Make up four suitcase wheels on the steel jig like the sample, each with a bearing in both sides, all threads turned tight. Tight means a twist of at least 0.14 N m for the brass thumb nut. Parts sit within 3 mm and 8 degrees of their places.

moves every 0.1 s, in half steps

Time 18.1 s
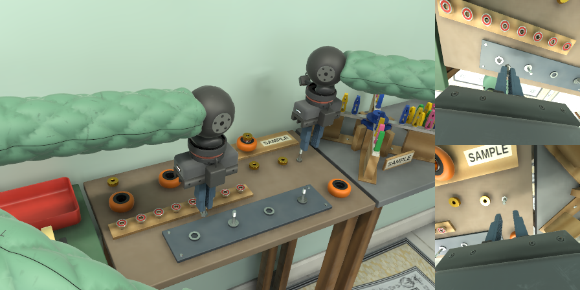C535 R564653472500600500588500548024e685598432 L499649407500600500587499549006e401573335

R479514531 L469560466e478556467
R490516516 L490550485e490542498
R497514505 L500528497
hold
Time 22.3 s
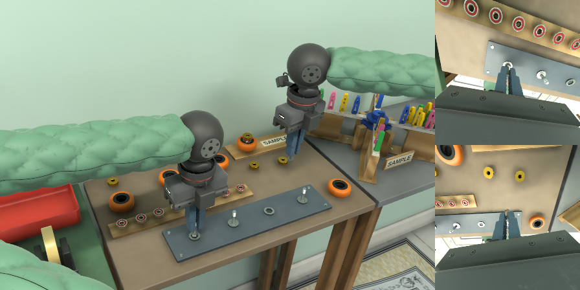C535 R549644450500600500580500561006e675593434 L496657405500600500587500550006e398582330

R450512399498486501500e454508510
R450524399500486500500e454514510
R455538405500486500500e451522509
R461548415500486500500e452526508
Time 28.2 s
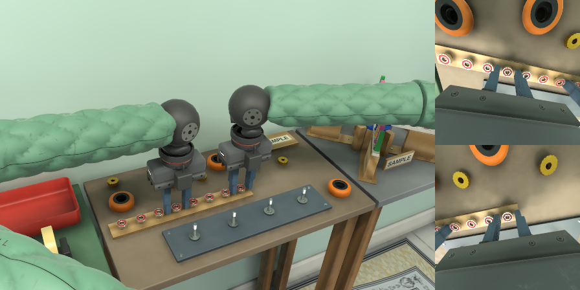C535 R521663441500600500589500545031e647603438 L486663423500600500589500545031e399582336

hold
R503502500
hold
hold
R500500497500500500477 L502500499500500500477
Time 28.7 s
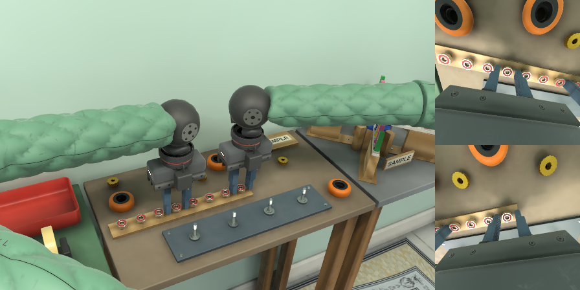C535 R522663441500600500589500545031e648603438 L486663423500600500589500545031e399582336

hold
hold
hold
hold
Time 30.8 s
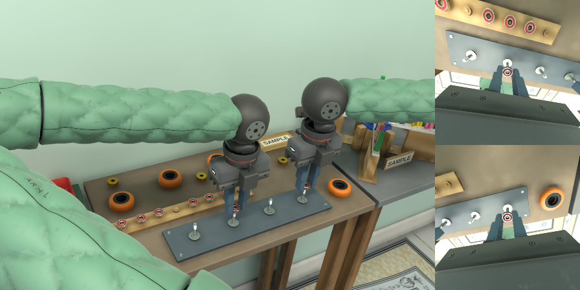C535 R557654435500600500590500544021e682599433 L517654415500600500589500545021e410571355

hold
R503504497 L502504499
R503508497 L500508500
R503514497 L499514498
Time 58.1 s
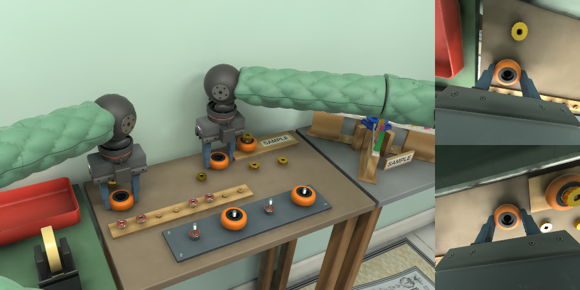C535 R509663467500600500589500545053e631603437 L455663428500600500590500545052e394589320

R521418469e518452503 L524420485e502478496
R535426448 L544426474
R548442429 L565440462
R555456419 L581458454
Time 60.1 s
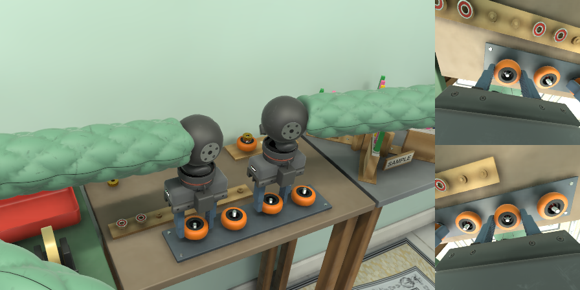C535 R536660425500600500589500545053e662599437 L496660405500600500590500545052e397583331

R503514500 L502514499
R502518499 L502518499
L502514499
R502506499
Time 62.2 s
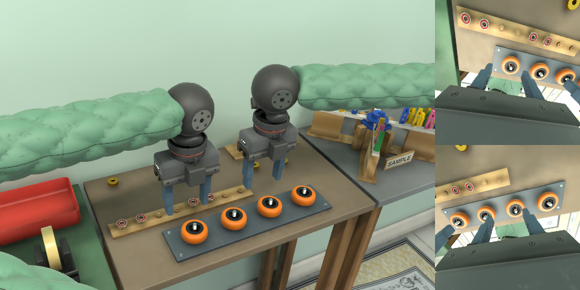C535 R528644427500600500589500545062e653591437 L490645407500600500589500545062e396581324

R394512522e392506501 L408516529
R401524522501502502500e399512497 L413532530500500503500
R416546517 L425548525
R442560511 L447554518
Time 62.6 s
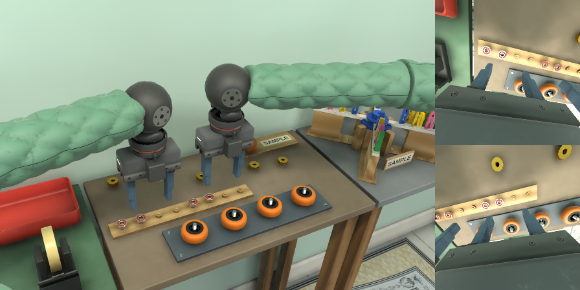C535 R508649431500600499590500544062e634593437 L472650413500600499589500545062e393588316

R471564506 L472554507
R491550502 L491542502
R502528499 L502524499
hold
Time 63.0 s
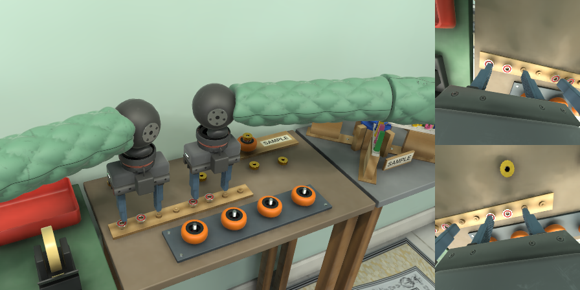C535 R504659432500600500590500544062e630599436 L468659414500600500589501545062e393590315

hold
hold
R502500499500500500469 L502500499500500500469
hold
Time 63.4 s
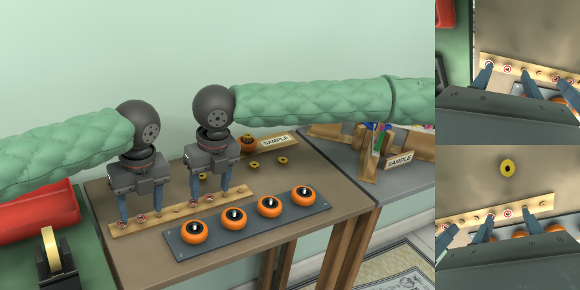C535 R503659432500600500590500544052e630599437 L468659414500600500589501545050e393590315

hold
hold
R502504499 L500504497
R502512499 L500512497
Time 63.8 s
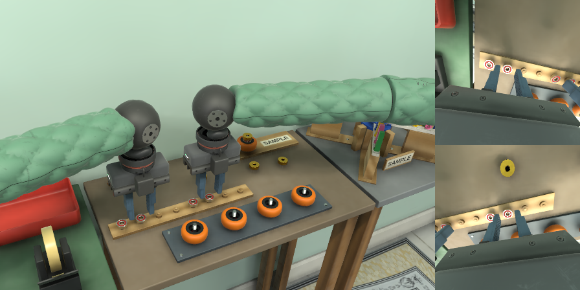C535 R504660432500600500590500544031e630599437 L468660414500600500589500545031e393590315

R503518497 L502520496
R503520497 L503520497
R502514499 L502514499
R502508499
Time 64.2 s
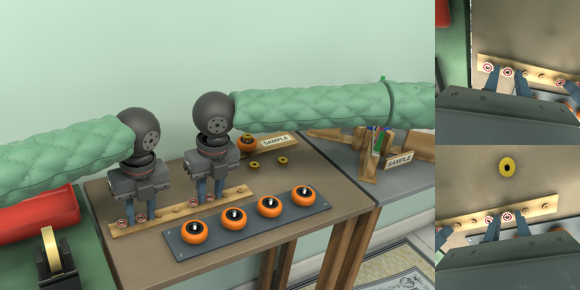C535 R504663432500600500590500544031e630602437 L468663414500600499589501545031e393591315

hold
hold
hold
R502500499500500500478 L502500499500500500477
hold
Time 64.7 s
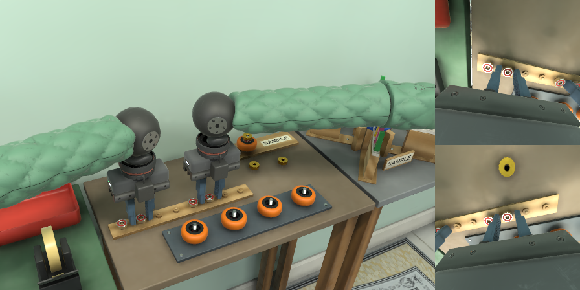C535 R504663432500600500590500544031e630602437 L468663414500600499589500545021e393591315

hold
hold
hold
hold
R504490499 L504490499
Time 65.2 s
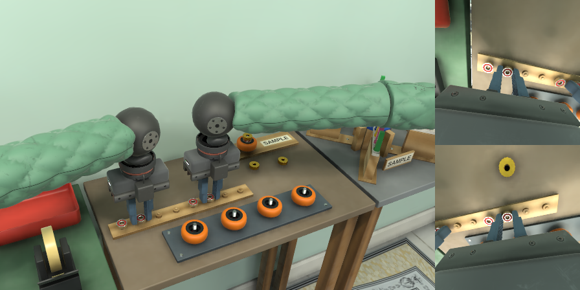C535 R504663432500600500590500544021e629602437 L468663414500600499589501545021e393591315

R512464498e506478501 L510468500e501486504
R528444500e524466501 L524450498e506478516
R558444501e552468504 L553448498e508466532
R585462503e573482504 L577458499
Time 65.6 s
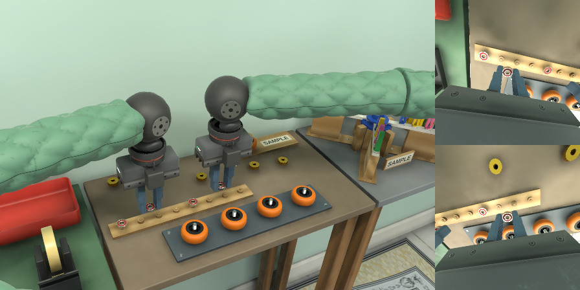C535 R512653433500600500590500544021e636596437 L475654414500600500589500545021e394587318

R599472504e591490503 L591470500
R601480503500498500500e592492499 L594478501
R601490503e590496496 L592488499
R603494503e595498492 L597492498
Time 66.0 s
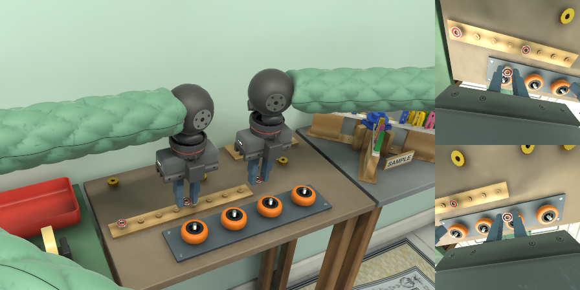C535 R532650434499600500589500545021e656594437 L494650414499600499589501545021e399579333

R602492504 L597492501502502499500
R602498504 L595498499
R599500504 L592502499
R582512502 L574512499
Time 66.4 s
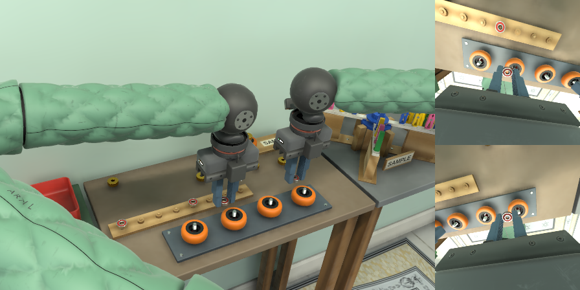C535 R552649435499600500589500545021e676594434 L513650415499600500590500545021e406572349

R554526500e545512489 L546526499
R523532499 L519530498
R504520499 L503518497
L502506499
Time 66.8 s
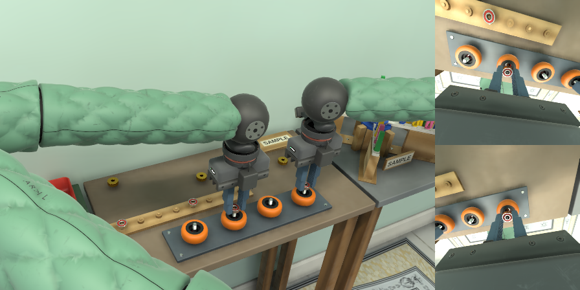C535 R557654435500600500589500545021e682596433 L516654415500600500589500545021e409573355

R503500497
hold
hold
hold
R499500498 L500502497
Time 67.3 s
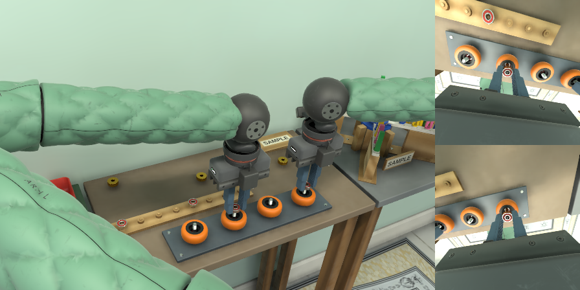C535 R557654435500600500589500545021e683596433 L517654415500600500590500545021e410573355

hold
hold
hold
R504504499 L502504499
R504508499 L503508500e505494506
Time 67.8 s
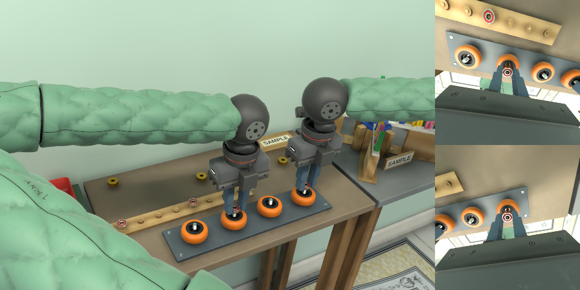C535 R557654435500600500589500545021e682596433 L516654415500600500590500545021e409573355

R502514499 L503512500e502498506
R502516499 L502512499
R502512499 L500510497
hold
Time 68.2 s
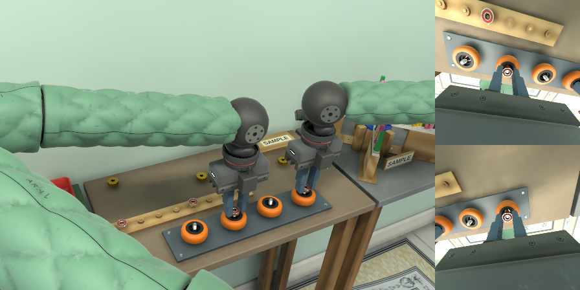C535 R557656435500600500589500545021e682598433 L516656415500600500590500545021e410573355

hold
hold
R502500499 L502500499
hold
hold
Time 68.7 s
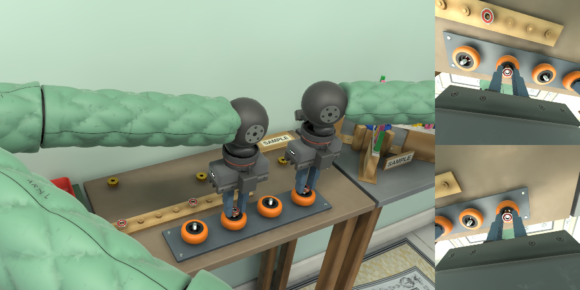C535 R557656435500600500589500545021e682598433 L516656415500600500590500545021e410573355

hold
R502500499500500500510 L502502499500500500510
R502500499500500500507 L502502499500500500507
hold
hold
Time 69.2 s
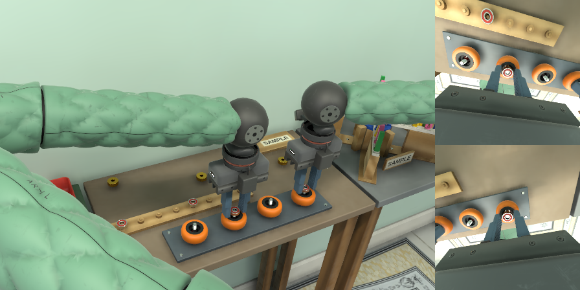C535 R557656435500600500589500545028e682598433 L516656415500600500590500545028e410573355

hold
R503494497 L503492497
R503486497 L503484497
R503484497 L502484499
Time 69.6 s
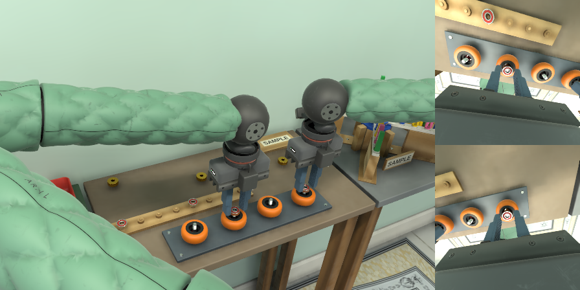C535 R557654435500600500589500545028e682597433 L517654415500600500590500545028e410572355

hold
L502500499
hold
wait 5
R503500497500500500483 L502500499500500500483
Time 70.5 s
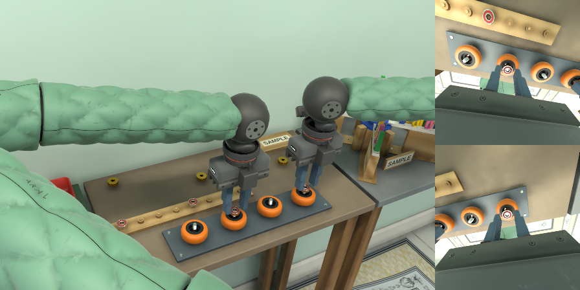C535 R557654435500600500589500545028e683596433 L516654415500600500590500545028e410572355

hold
hold
hold
R502504499 L502504499
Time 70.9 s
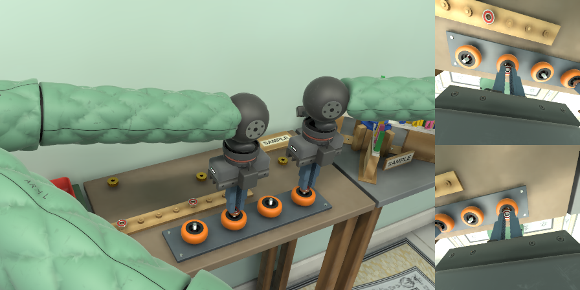C535 R557653435500600500589500545011e683596433 L516654415500600500590500545011e410572355

R502514499 L502514499
R502524499 L503522497
R502528499 L502528496
R502538499 L500536497
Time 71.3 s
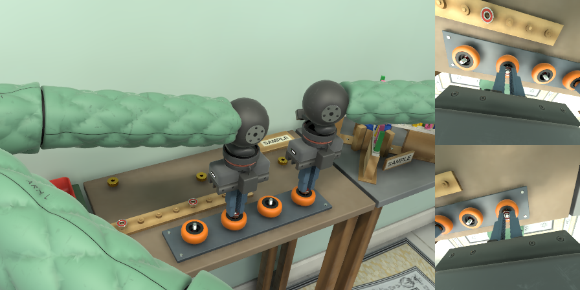C535 R557656435500600500589500545011e683598433 L517657415500600500590500545011e410573356

R502542499500500500500 L500538500
R502540499 L502534499e503508510
R502530499 L502530499
R502526499 L502526499
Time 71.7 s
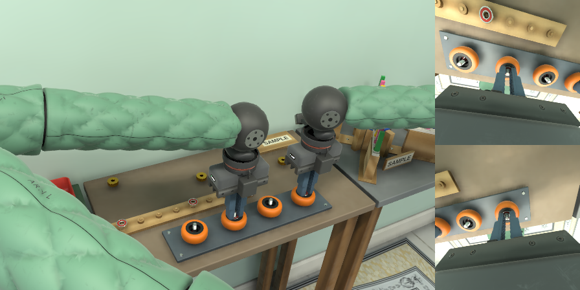C535 R557658435500600501589500545011e682600433 L517658415500600500590500545011e410574356

R502512499 L502512499
R502500499 L502502499
L500500497
hold
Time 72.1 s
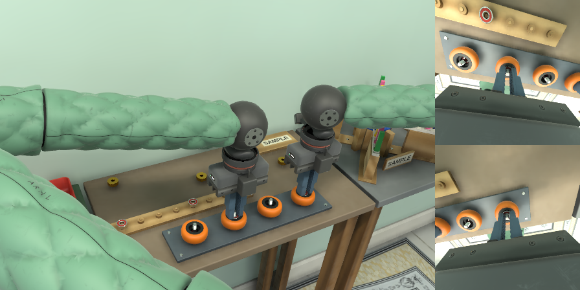C535 R557658435500600500589500545011e682600433 L516658415500600499589500545011e410574356

R503500497
hold
hold
R497470497500500500520e496480501 L499474498501500502520
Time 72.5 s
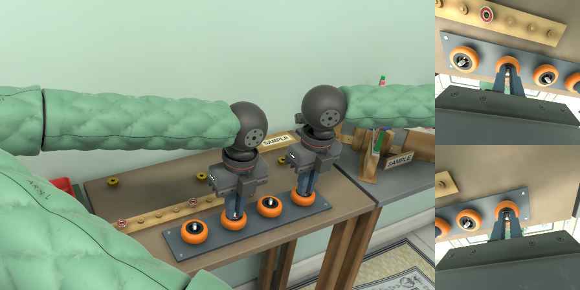C535 R557658435500600500589500545011e683599433 L516658415500600500590500545011e410574356

R487444497e487468503 L492448499
R458440493e456466510 L465444495
R429466489e426484517 L434464492
R405486488e404488519 L411482490
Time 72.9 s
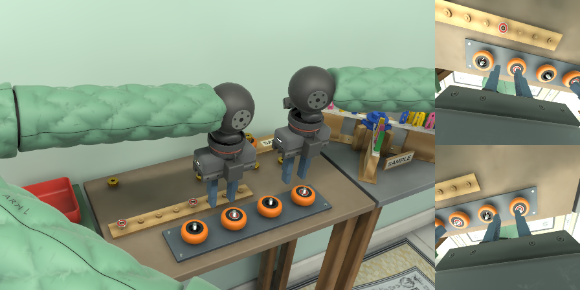C535 R546648434500600500589500545031e674593435 L507648414500600500589500545031e405573346

R402498488 L407496491
R400502486 L407502491e464534418
R402502488 L407504491
R400508486 L409508490
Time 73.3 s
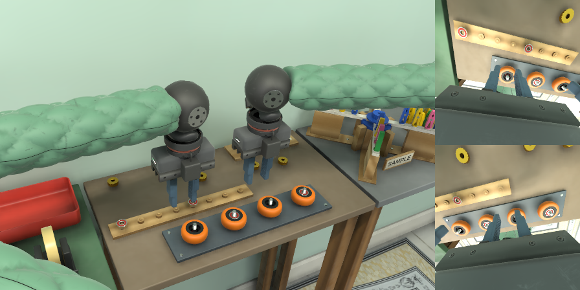C535 R526648431500600500589500545031e654592437 L488648412500600500590500544031e397580329

R402512488501500502500 L409514490
R400516486 L407516491
R402520488e397512494 L407520491
R409526487e404510491 L416526492
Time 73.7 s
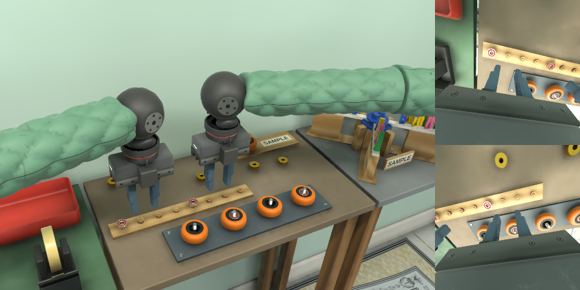C535 R505651429500600500589500545031e633595437 L468652411500600500590500545031e392590313

R416532489 L424532493e491530448
R444540492 L450538492
R471538496 L475534498
R494528499 L496524498
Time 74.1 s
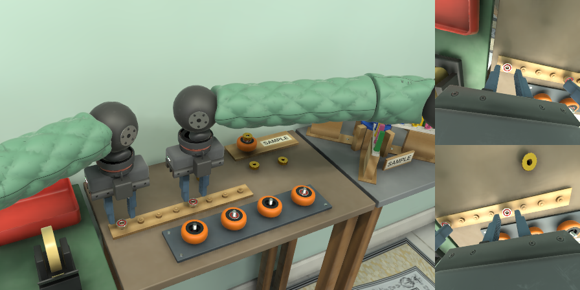C535 R495659428500600500589500545031e621598435 L459659410500600500590500544031e391595305

R502512499 L502510499
hold
hold
hold
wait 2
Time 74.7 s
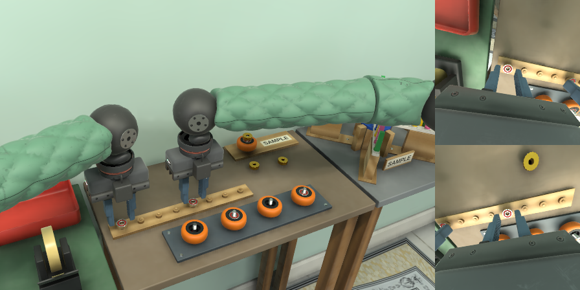C535 R495659428500600500589500545031e621599435 L459659410500600500589500545031e391595304

R503500500 L503498500
hold
hold
hold
R500510497 L503510497
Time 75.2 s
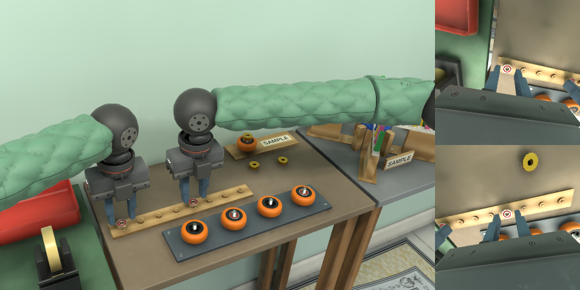C535 R495659428500600500589500545031e621599435 L459659410500600500590500545031e391595305

R500518497 L503518497
R500522497 L502522499
R502516499 L502516499
L502510499
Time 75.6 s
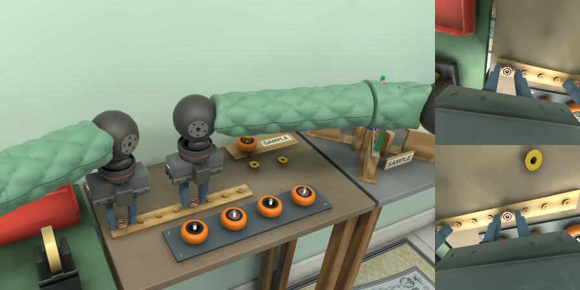C535 R495663428500600500589500545031e620601435 L459663410500600500590500545031e391595305

R502502499
hold
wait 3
R500500497
hold
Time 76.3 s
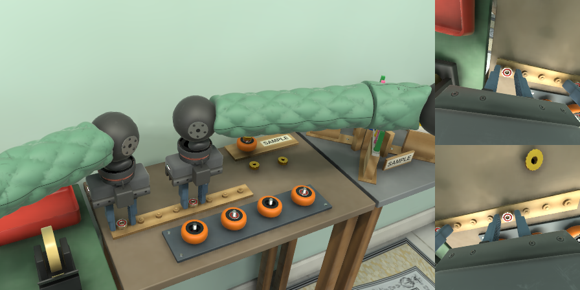C535 R494663428500600500589500545031e620601435 L459663410500600500590500545031e391596305

hold
hold
R503500497500500500478 L502500499500500500478
hold
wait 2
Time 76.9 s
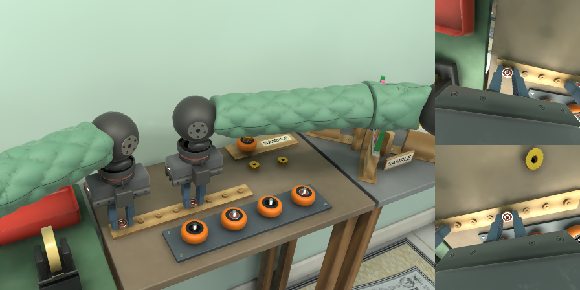C535 R495663427500600500589500545021e620601435 L459663410500600500590500545021e391596305

hold
hold
R504484499 L505486496
R512456498 L512464495
R532438497 L531448493
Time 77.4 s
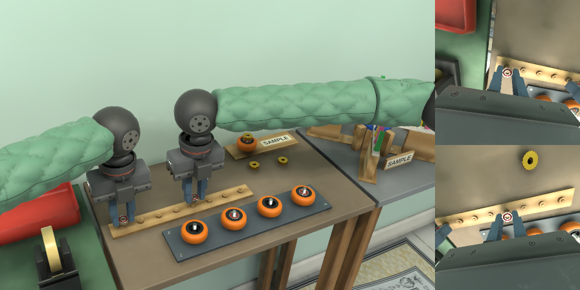C535 R496658427500600500589500545021e621599435 L460659409500600500589500545021e391595305

R563442495e555464507 L558450491
R589458492 L579460489e507464543
R600468493 L588470487
R603478490 L589476486
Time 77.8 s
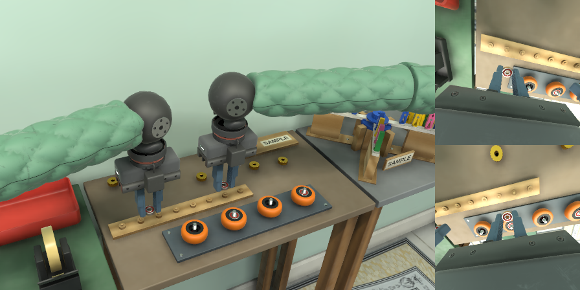C535 R513649426499600500589500545021e637593437 L476651408499600500590501545021e393589313

R605488492 L591486485
R605496492 L589492486
R600504493 L586500489e520466569
R576520492 L568514488e517474556
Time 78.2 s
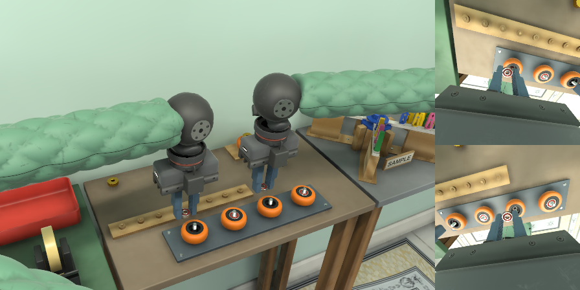C535 R533648425500600500589500545021e657593437 L493650405499600500589500545021e396583325

R543534496 L541528493e512488537
R515538496 L515530496
R503520497 L502518499
R502504499
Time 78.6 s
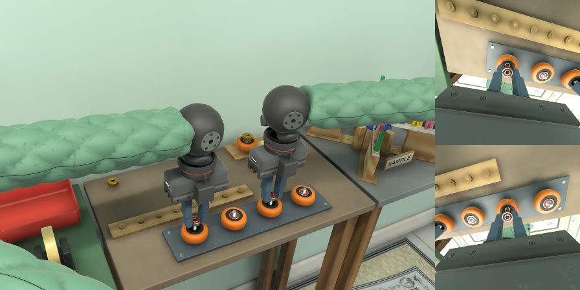C535 R537654425500600500589500545021e662596437 L496654405500600500589500545021e397581330

hold
hold
R502504499 L502502499
R502508499 L502506499
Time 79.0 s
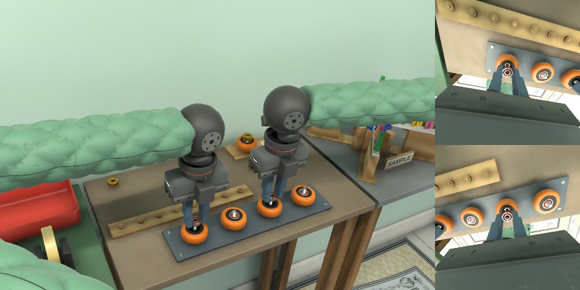C535 R537654425500600500589500545021e662596437 L496654405500600500590500545021e397581330

R503512497 L502512499
R503514497 L504514499
R502510499 L503510497
L502506499
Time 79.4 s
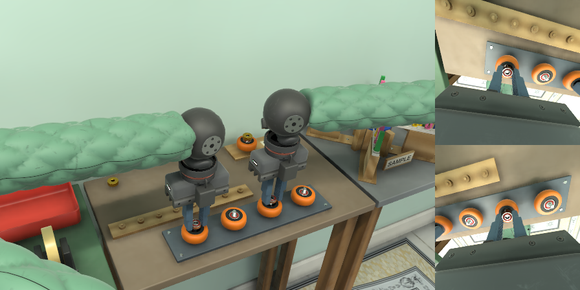C535 R537656425500600500589500545021e662597437 L497656405500600500589500545021e398582331

hold
hold
R502500499 L502500499
hold
hold
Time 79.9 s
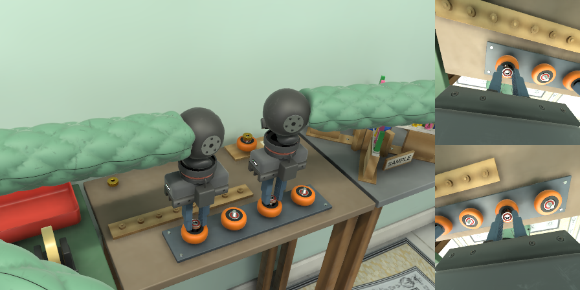C535 R537656425500600500589500545021e662597437 L496656405500600500590500545021e397582331

hold
R502502499500500500510 L502502499500500500510
R502502499500500500507 L502502499500500500507
hold
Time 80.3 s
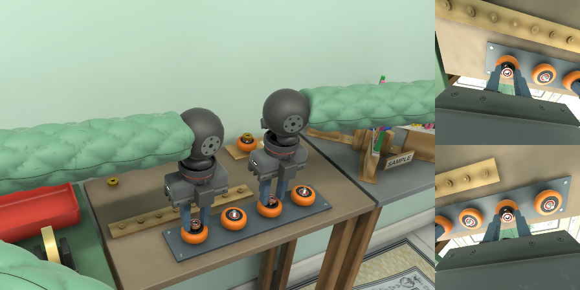C535 R537656425500600500589500545030e662597437 L496656405500600500589500545028e397582330

hold
L502498499
R502492499 L502492499
R502484499 L503484497
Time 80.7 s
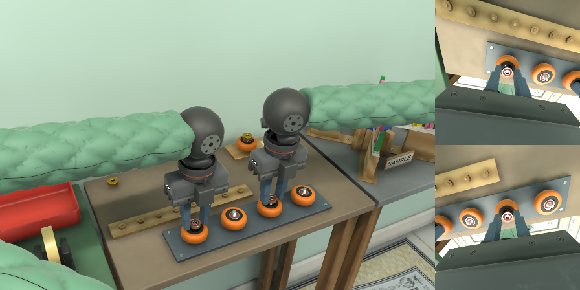C535 R537655425500600500589500545028e662597437 L496655405500600500590500545028e397582330

R502484499 L503484497
hold
hold
hold
hold
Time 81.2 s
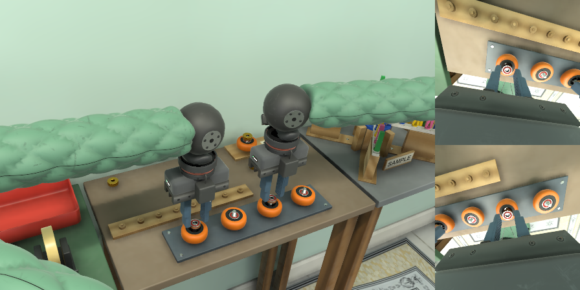C535 R537653425500600500589500545028e662596437 L497654405500600500590500545028e397582330

R503500497500500500483 L502500499500500500483
hold
hold
hold
R502502499 L502502499
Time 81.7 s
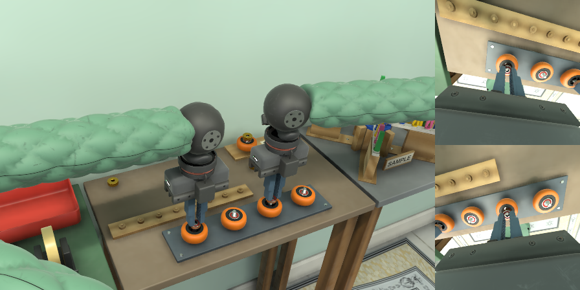C535 R537653425500600500589500545011e662596437 L497654405500600500590500545011e397582330

R502510499 L500510497
R502520499 L500520497
R502528499 L500526497
R502534499 L502534499
